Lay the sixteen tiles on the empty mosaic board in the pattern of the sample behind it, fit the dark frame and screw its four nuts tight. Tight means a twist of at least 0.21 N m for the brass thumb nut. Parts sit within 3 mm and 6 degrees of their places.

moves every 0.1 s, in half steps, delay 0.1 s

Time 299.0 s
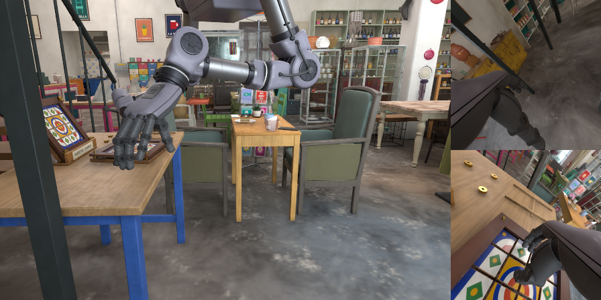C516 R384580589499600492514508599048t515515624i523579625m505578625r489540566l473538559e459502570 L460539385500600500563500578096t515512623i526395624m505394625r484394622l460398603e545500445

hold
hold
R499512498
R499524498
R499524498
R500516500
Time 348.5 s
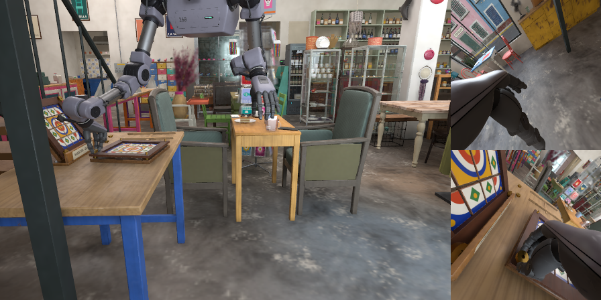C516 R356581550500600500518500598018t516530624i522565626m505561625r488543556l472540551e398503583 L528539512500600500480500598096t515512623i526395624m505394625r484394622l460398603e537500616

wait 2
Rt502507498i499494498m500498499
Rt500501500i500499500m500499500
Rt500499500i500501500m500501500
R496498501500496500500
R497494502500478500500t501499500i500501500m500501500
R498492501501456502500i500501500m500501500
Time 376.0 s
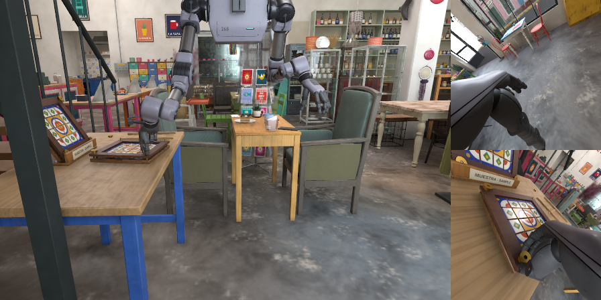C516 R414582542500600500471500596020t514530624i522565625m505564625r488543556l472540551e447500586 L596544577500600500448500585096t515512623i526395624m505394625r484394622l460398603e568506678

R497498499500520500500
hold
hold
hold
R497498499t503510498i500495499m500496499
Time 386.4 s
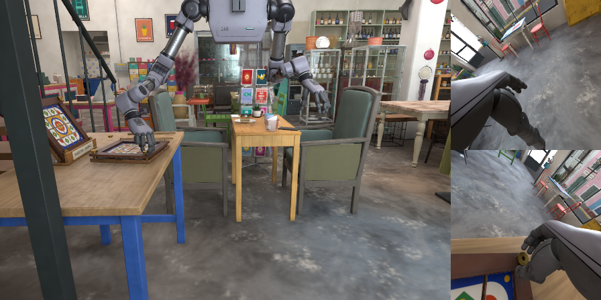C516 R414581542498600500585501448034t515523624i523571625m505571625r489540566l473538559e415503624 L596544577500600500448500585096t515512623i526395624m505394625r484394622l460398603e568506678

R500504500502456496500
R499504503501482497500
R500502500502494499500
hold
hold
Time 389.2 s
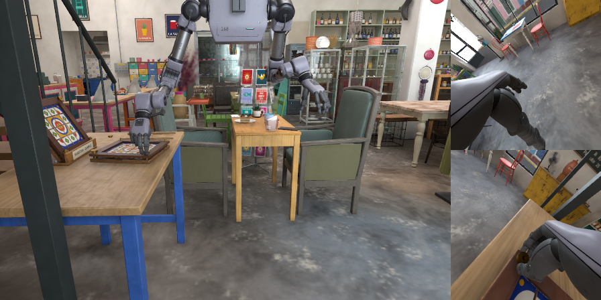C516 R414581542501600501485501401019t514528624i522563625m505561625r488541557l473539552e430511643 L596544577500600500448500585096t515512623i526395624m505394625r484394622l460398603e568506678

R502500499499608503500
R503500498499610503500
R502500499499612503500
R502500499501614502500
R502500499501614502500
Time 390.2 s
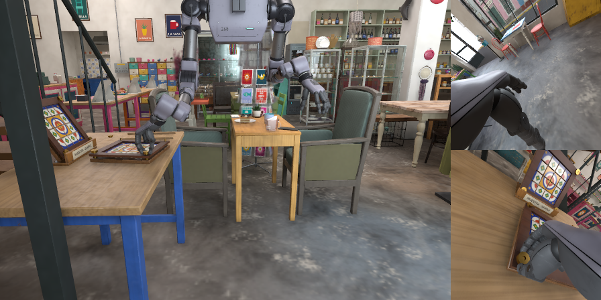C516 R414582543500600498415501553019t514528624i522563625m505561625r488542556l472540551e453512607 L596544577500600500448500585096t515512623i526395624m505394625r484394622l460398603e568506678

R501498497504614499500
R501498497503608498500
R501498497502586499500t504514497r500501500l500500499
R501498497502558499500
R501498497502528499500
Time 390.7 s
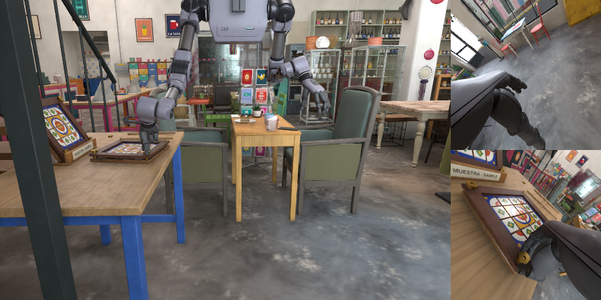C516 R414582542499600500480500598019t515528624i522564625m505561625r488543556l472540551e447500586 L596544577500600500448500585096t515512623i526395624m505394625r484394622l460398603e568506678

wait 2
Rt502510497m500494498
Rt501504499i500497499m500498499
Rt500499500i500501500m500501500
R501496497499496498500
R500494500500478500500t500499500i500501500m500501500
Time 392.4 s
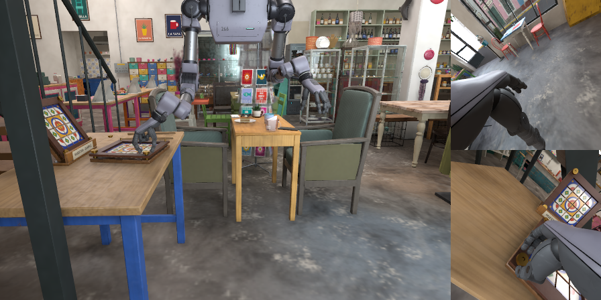C516 R414580542500600501404500473034t515523624i523571625m505571625r489540565l473538559e451516628 L596544577500600500448500585096t515512623i526395624m505394625r484394622l460398603e569506678

R500502500499384498500
R500500500499386498500
R500500500499388498500
R500500500498390497500
R499500498498390497500
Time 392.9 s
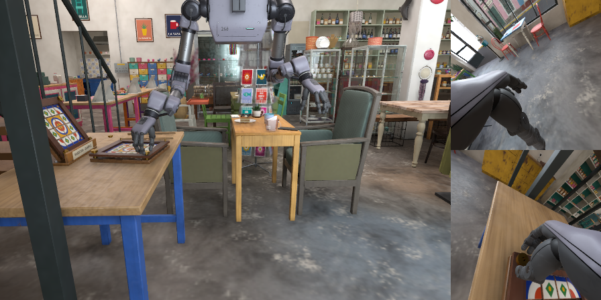C516 R415580542499600501471501404033t515523624i523571625m505571625r489540566l473538559e435512643 L596544577500600500448500585096t515512623i526395624m505394625r484394622l460398603e569506678

R497500499499392498500
R500500500499392498500
R500502500499394496500
R499502498499398496500
R499502498499424496500
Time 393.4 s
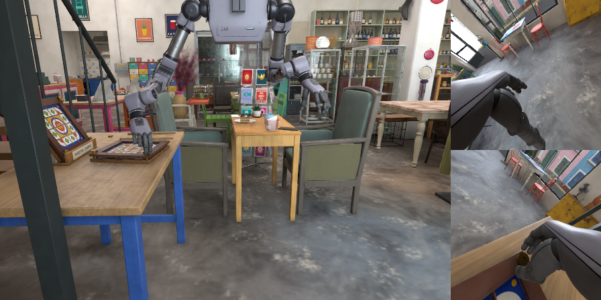C516 R414581542498600500560501420033t515523624i523571625m505571625r489540566l473538559e416505634 L595544577500600500448500585096t515512623i526395624m505394625r484394622l460398603e568506678

R500504500501456497500
R501504502502482496500
hold
hold
hold
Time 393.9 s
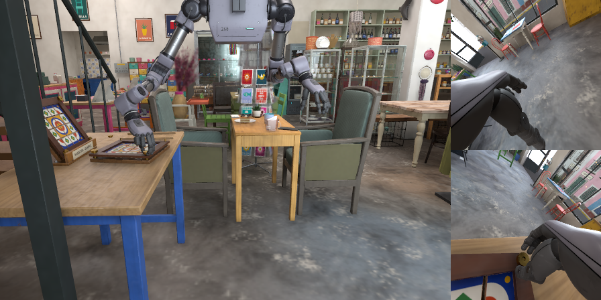C516 R415581542500600500575500434033t515523624i523571625m505571625r489540566l473538559e414504629 L596544577500600500448500585096t515512623i526395624m505394625r484394622l460398603e568506678

Rt500501500i500499500
Rt500504500i500496500m500496500
Rt500505500i500495500
Ri500495500m500496500
Rt500499500i500495500m500496500
Ri500495500m500496500
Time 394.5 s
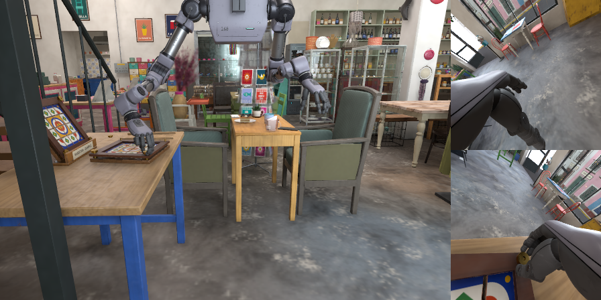C516 R414581542500600500575500433025t515525625i522565625m505566625r489540566l473538559e414504629 L595544577500600500448500585096t515512623i526395624m505394625r484394622l460398603e568506678

Ri500495500m500496500
Ri500499500m500496500
Ri500501500m500496500
Rm500496501
Rt500503500i500498500m500499500
Rt500508499i500495499m500498499r500500499l500500499
R499502503m500498498r500500497l500500497
R500502500500516500500t501508498i500495498m500497498
R500502500500538500500t501509498i500494498m500496498r500500497
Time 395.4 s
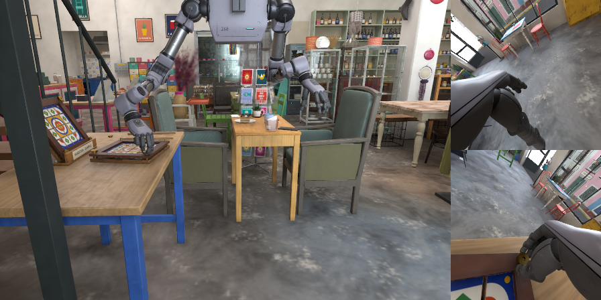C516 R415581542501600500574500433021t515526624i522562626m505561625r489540564l473538558e415504629 L596544577500600500448500585096t515512623i526395624m505394625r484394622l460398603e568506678

R500502500501566502500r500500497l500500498
R500502500501590502500t502510497m500496498l500500498
R500500500498602501500t502512497i499493498m500495498r500500497l500500498
R500500500498604501500t502513497i499492498m500494498r500501497l500500498
R502500499498604501500l500501498
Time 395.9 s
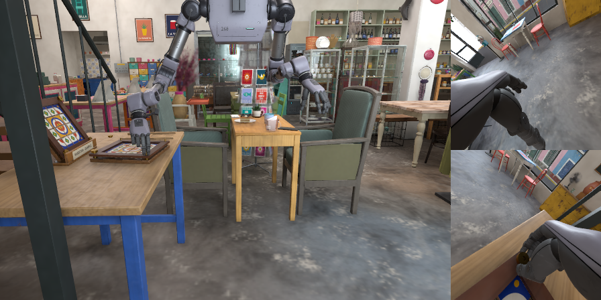C516 R414582542501600501513501401020t515526624i522562625m505561625r489541560l473538555e426510642 L596544577500600500448500585096t515512623i526395624m505394625r484394622l460398603e568506678

R502500499499604503500r500501497l500501498
R502502499499610503500t502513497r500501498l500501498
R502502499499612503500l500501498
R502500499499612503500
R502500499501614502500
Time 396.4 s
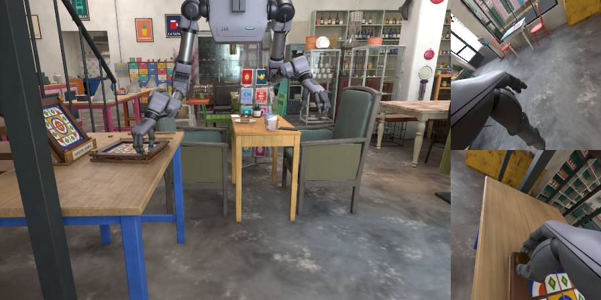C516 R414582542501600500428501431020t514526624i522562626m505561625r488542556l472539551e446515636 L595544577500600500448500585096t515512623i526395624m505394625r484394622l460398603e568506678

R503502498501616502500
R503500498501614502500
R503500498501614502500
R503500498503616501500
R503500498502616499500
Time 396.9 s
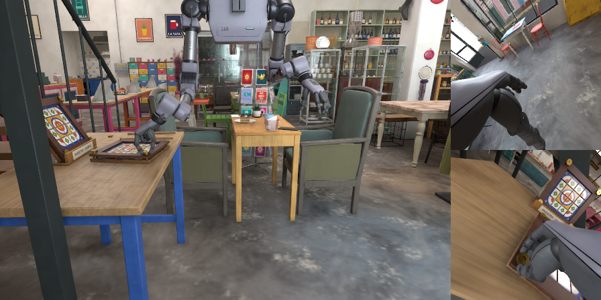C516 R414582542500600499403500525020t514526624i522562626m505561625r488542556l472540551e454513612 L596544577500600500448500585096t515512623i526395624m505394625r484394622l460398603e568506678

R503500498502616499500
R503500498502610499500
R502500496502608499500t504513497r500501499l500501500
R504500495502588499500
R502498496502556499500
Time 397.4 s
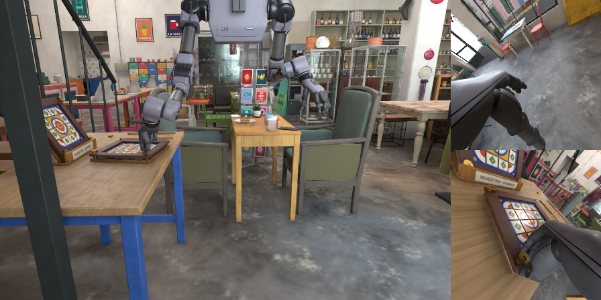C516 R414582543499600499466500594020t514527624i522562626m505561625r488543556l472540551e448501587 L596544577500600500448500585096t515512623i526395624m505394625r484394622l460398603e568506678

R502498496501528497500
Ri499490497
hold
hold
R501500494500500500500t501507499i500494499m500497499
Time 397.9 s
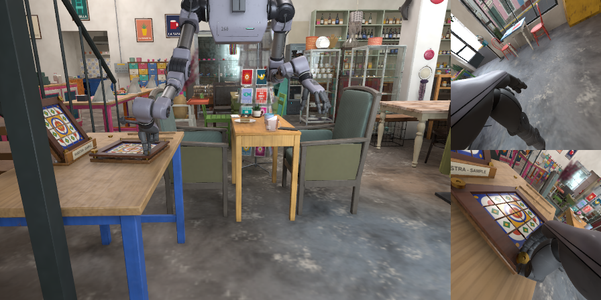C516 R414582543500600500484500599020t515527624i522563626m505561625r488543555l472540551e446499585 L596544577500600500448500585096t515512623i526395624m505394625r484394622l460398603e568506678

Rt500501500i500499500m500499500
Rt500499500i500501500m500501500
R501500497
Rt500499500i500500499m500501500
Rt500498500i500500499
Rt500495500i500504500m500504500
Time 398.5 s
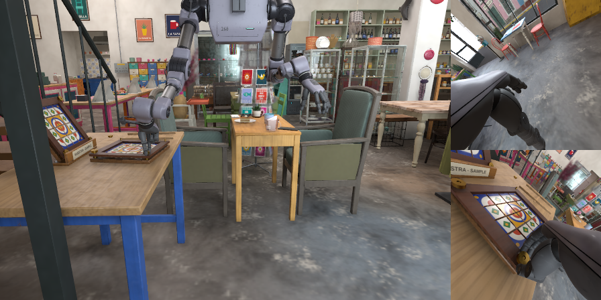C516 R414582542500600500484500599024t515526624i522566626m505564626r488543555l472540551e447499584 L596544577500600500448500585096t515512623i526395624m505394625r484394622l460398603e568506678

Rt500492500i501510499m500511499r500498504l500498504
Ri501511499m500513499r500497506l500499504
Rt500497500i501506500m500507500r500497507l500499504
Rt500501500i500501500m500501500r500499506l500499504
Rt500501500i500498500r500500505l500499504
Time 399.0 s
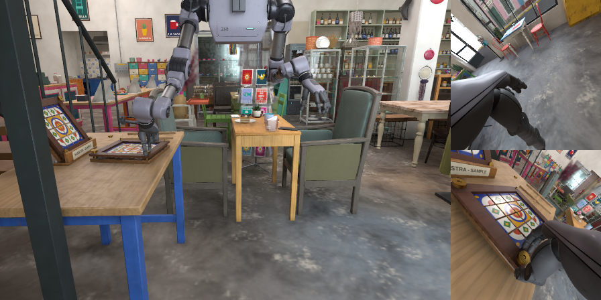C516 R414582542500600500484500599042t515519624i523576625m505575625r489540563l473539556e447499584 L596544577500600500448500585096t515512623i526395624m505394625r484394622l460398603e568506678

Rl500499503
Ri500499500l500499502
R500496500
R500490500500498500500
R496480505500492500500
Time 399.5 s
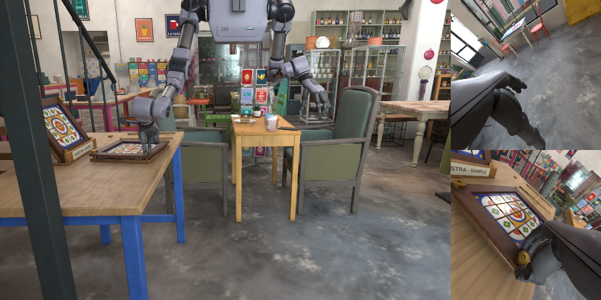C516 R414581542500600500483500599040t515519624i523574625m505574625r489540566l473537559e446499585 L596544577500600500448500585096t515512623i526395624m505394625r484394622l460398603e568506678

R488470515500484500500
R472468533500478500500
R451476557500470500500
R433488580500466500500
R420496597500462500500
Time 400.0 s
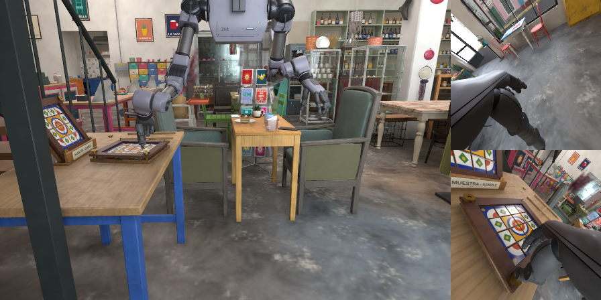C516 R405575553500600500463500593040t515519624i523574625m505574625r489540566l473537559e441509604 L596544577500600500448500585096t515512623i526395624m505394625r484394622l460398603e569506678

R412498607500462500500
R409500609500462500500
R412500609500462500500
R411500608501462502500
R410500603501464502500
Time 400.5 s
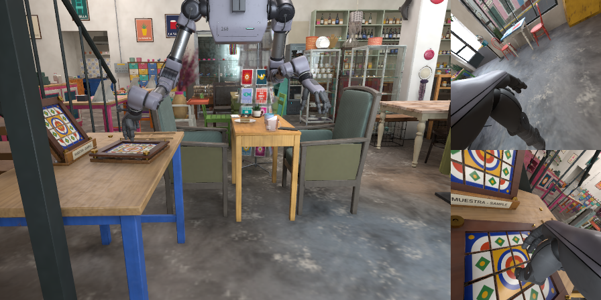C516 R383574580500600500434500575040t515519624i523574625m505574625r489540566l473537559e422508638 L596544577500600500448500585096t515512623i526395624m505394625r484394622l460398603e569506678

R407500598500464500500
R404498590500462500500
R403498582500462500500
R399498572500462500500
R394498561500462500500
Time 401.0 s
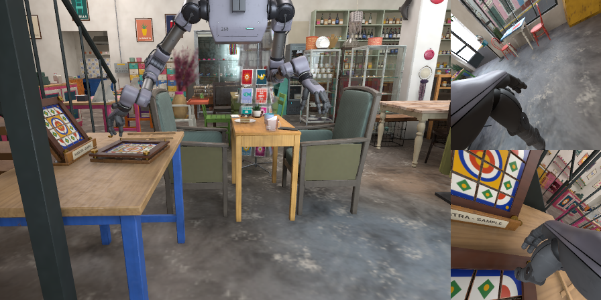C516 R358575603500600500413500549040t515519624i523574625m505574625r489540566l473537559e399487660 L596544577500600500448500585096t515512623i526395624m505394625r484394622l460398603e569506678

R391498546500464500500
R386500538500464500500
R387502529500462500500
R399508522498462501500
R421520512498464501500
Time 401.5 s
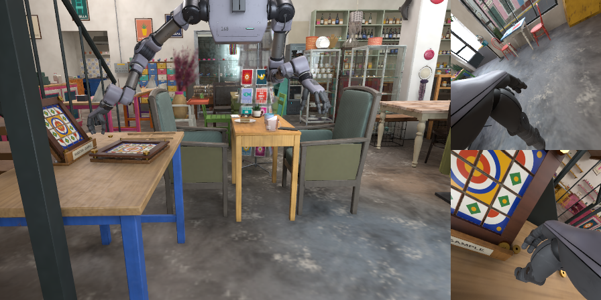C516 R330575612500600501401500517040t515519624i523574625m505574625r489540566l473537559e390475661 L595544577500600500448500585096t515512623i526395624m505394625r484394622l460398603e569506678

R447538507498464501500
R473548503498468501500
R492552503498474501500
R500544500501482502500
R503530501501490502500
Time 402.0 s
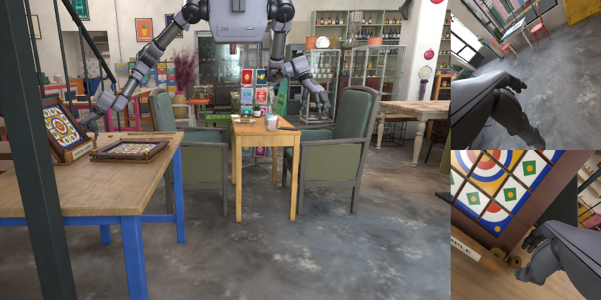C516 R322585613501600500400501491040t515519624i523574625m505574625r489540566l473537559e397486656 L596544577500600500448500585096t515512623i526395624m505394625r484394622l460398603e568506678

R503514498498496501500
R500506500
R500504500500500500500
hold
hold
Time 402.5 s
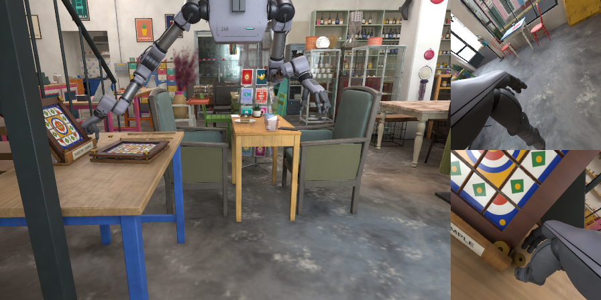C516 R322587613500600500401500489040t515519624i523574625m505574625r489540566l473537559e398488654 L596544577500600500448500585096t515512623i526395624m505394625r484394622l460398603e568506678

hold
R501512497t500503500i500498500m500497500
R502524496t500505500i500496500m500495500
R504522495
R503510498t500504500i500496500m500495500
Rt500504500i500496500m500496500
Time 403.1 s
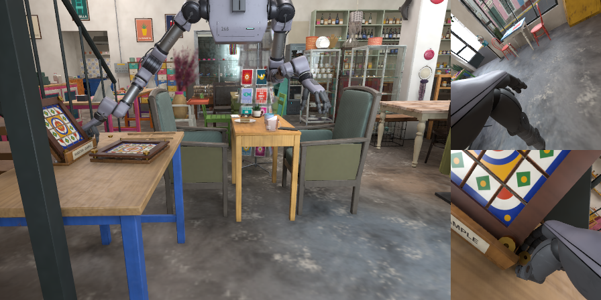C516 R323591612500600500401500489030t515524624i523570625m505569625r489540566l473537559e400492651 L596544577500600500448500585096t515512623i526395624m505394625r484394622l460398603e568506678

Ri500496500m500495500
Rt500504500i500496500m500495500
Rt500504500i500496500m500495500
Rt500499500i500496500m500501500
Ri500496500m500501500
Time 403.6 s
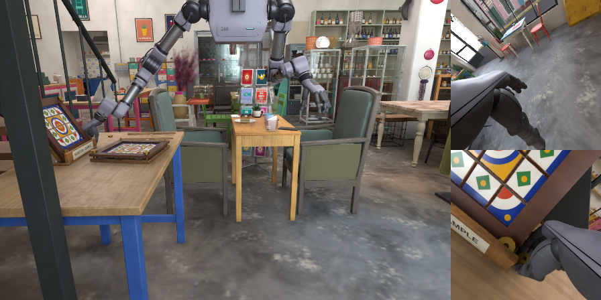C516 R323591612500600500401500489022t515527625i522564625m505564626r489540566l473537559e401492651 L596544577500600500448500585096t515512623i526395624m505394625r484394622l460398603e568506678

Ri500498500
Rt500507499m500496499
Rt501512498i500497499m500493498r500500497l500500498
Rt500508499i500498499m500495499
R498490501t500508498i500497498r500500497l500500497
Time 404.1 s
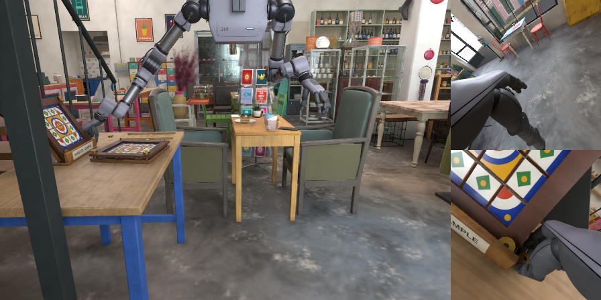C516 R323591612500600500401500489020t515528624i522563625m505564625r489540564l473537558e401492651 L596544577500600500448500585096t515512623i526395624m505394625r484394622l460398603e568506678

R498474501t501509498i500496499m500495498r500500497
R497448499t501510498m500494498l500500498
R500430500t501510497i500495499m500494497r500500497l500500498
R507420510500500500500t501512497m500493497r500501497l500500498
R521424517500498500500t501513496i500494498l500500498
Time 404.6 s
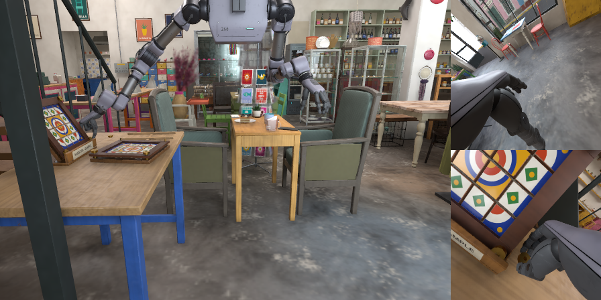C516 R323578613499600500401499489019t515529624i522562625m505564625r489541559l473537555e391477661 L596544577500600500448500585096t515512623i526395624m505394625r484394622l460398603e569506678

R551442504500486500500t501514496m500493497r500501497l500501498
R583464483499472498500l500501498
R611484464501456497500r500501498l500501498
R621496458501446497500
R625500453501440497500
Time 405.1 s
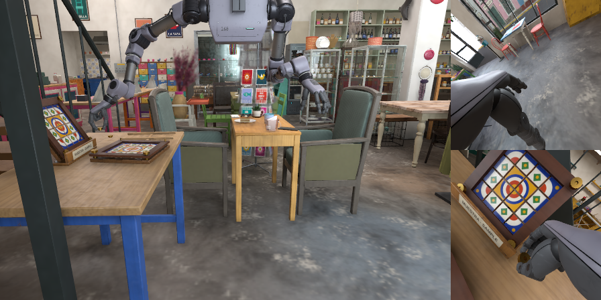C516 R344569608499600501407499462019t515529624i522562625m505564625r488542556l473538552e383458667 L596544577500600500448500585096t515512623i526395624m505394625r484394622l460398603e568506678

R626502454501436497500r500501499l500501499
R625502460499434498500
R618502467499436498500
R578500479499456498500
R532500491
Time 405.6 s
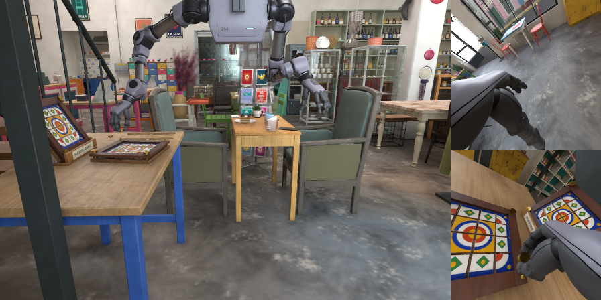C516 R373569600499600500438500422019t515529624i522562625m505564625r488543555l472539551e387460672 L596544577500600500448500585096t515512623i526395624m505394625r484394622l460398603e568506678

hold
hold
hold
hold
R499500498
hold
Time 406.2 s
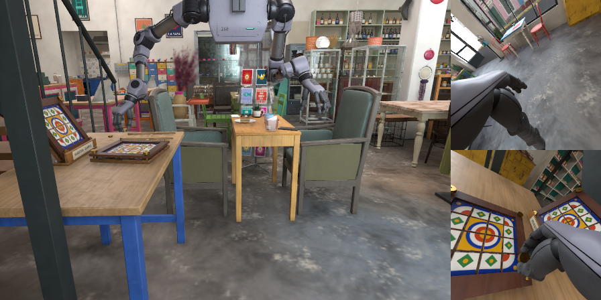C516 R374569599500600500439500421019t515529624i522562625m505564625r488543555l472539551e387460672 L596544577500600500448500585096t515512623i526395624m505394625r484394622l460398603e568506678

hold
hold
R548500489500472500500
R599500479500444500500
R621502477500434500500
R608500478499440498500
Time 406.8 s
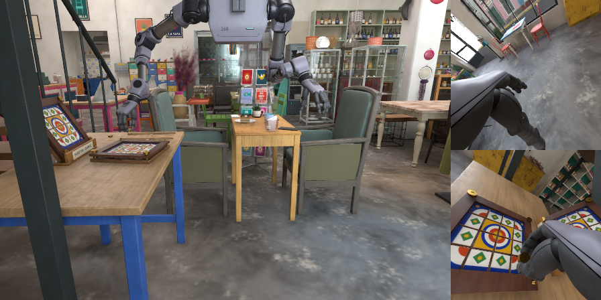C516 R386569597499600500460500408019t515529624i522562625m505564625r488543555l472539551e391464676 L596544577500600500448500585096t515512623i526395624m505394625r484394622l460398603e568506678

R594500483501444497500
R584498489502448499500
R575500498500448500500
R564500505500444500500
R550500510500436500500
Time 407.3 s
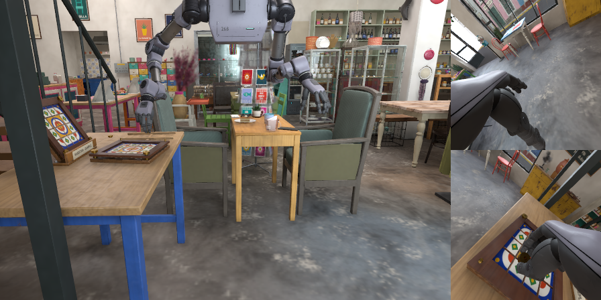C516 R408569594500600500508500400019t515529624i522562625m505564625r488543555l472539551e400472682 L596544577500600500448500585096t515512623i526395624m505394625r484394622l460398603e568506678

R536498510500428500500
R527498508500422500500
R519498507502422499500
R514500507503420501500
R513498508503418501500
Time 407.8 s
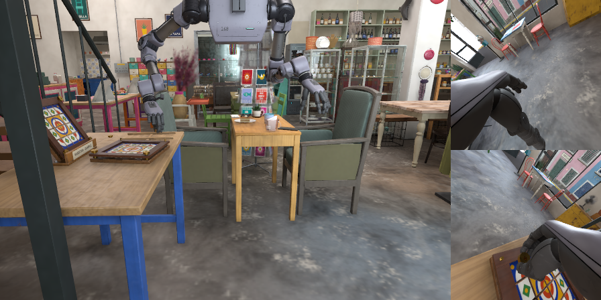C516 R417569597500600499565500424019t515529624i522562625m505564625r488543555l472539551e387463669 L596544577500600500448500585096t515512623i526395624m505394625r484394622l460398603e568506678

R514498507502412499500
R514498507502404499500
R514498507502394499500
R511500509503392501500
R507502507503394501500
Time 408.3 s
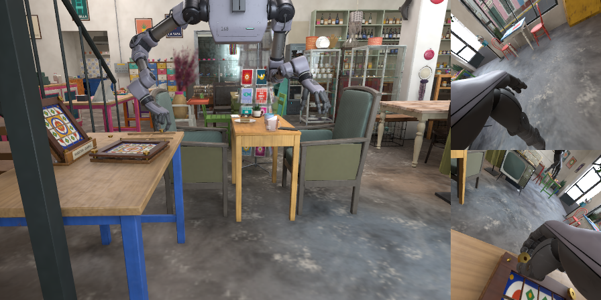C516 R421569599500600498600500499019t515529624i522562625m505564625r488543555l472539551e389474659 L595544577500600500448500585096t515512623i526395624m505394625r484394622l460398603e568506678

R504506507504396502500
R502514506504398502500
R499532506502406503500
R499542506502426503500
R499536506503452505500
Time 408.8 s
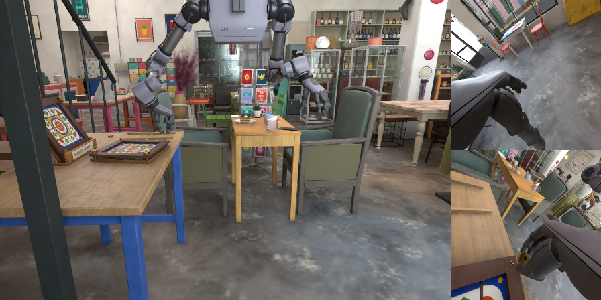C516 R423574600502600498566500575019t515529624i522562625m505564625r488543555l472539551e413501654 L596544577500600500448500585096t515512623i526395624m505394625r484394622l460398603e568506678

R498522504503472505500
R497510502
R496504501
hold
hold
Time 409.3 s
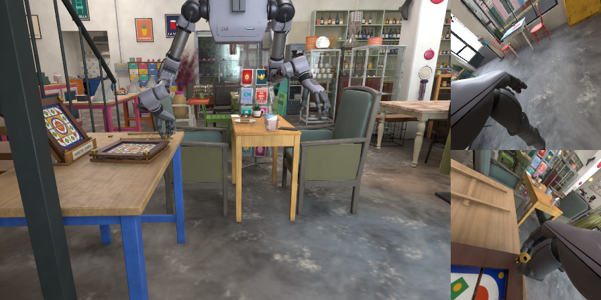C516 R423578600501600500551500586019t515529624i522562625m505564625r488543555l472539551e421505652 L596544577500600500448500585096t515512623i526395624m505394625r484394622l460398603e568506678

R498500501501500502500
hold
hold
R498500504
R494502506
R494506506
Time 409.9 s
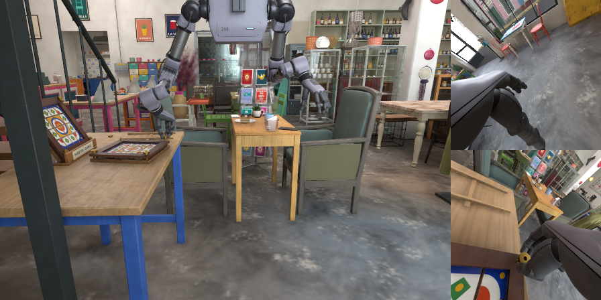C516 R422578601500600500551500586019t515529624i522562625m505564625r488543555l472539551e421505653 L596544577500600500448500585096t515512623i526395624m505394625r484394622l460398603e568506678

R497508502
R500506500
R500504500
hold
hold
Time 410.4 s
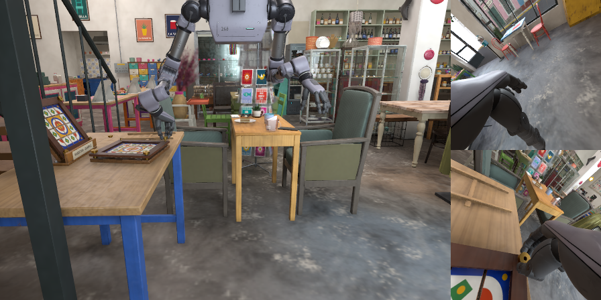C516 R422579601500600500551500586019t515529624i522562625m505564625r488543555l472539551e421505653 L596544577500600500448500585096t515512623i526395624m505394625r484394622l460398603e568506678

hold
R500506500
R500510500
R500508500
R500506500500504500500
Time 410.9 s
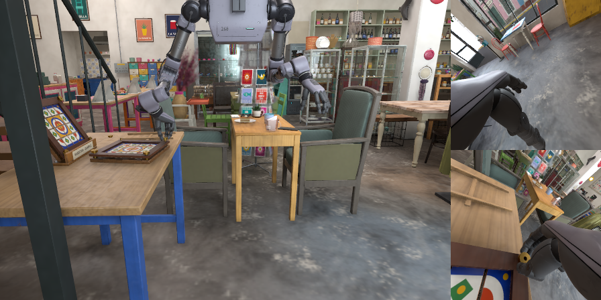C516 R422581601500600500551500586019t515529624i522562625m505564625r488543555l472539551e422506652 L596544577500600500448500585096t515512623i526395624m505394625r484394622l460398603e568506678

R501502502500520500500
R502502503500544500500
R502502503500576500500
R505502504500600500500
R507502503499614498500
